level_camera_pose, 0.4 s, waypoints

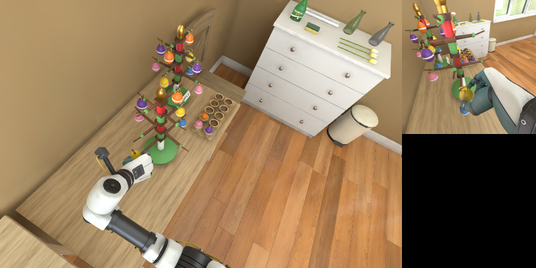R -113 705 322, -28 74 61, 91 -1 42, 20, tips 15 22 124, 15 69 126, 6 43 69, -10 41 61, -21 40 55. Base. Camera 904, 14 84 52, 99 -16 0
R472676331472574561591499542020t500500500i500500500m500500500r500500500l500500500 B500500500

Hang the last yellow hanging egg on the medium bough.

R466671332476574562593500536005t500505499i500495499r500499501l501499500
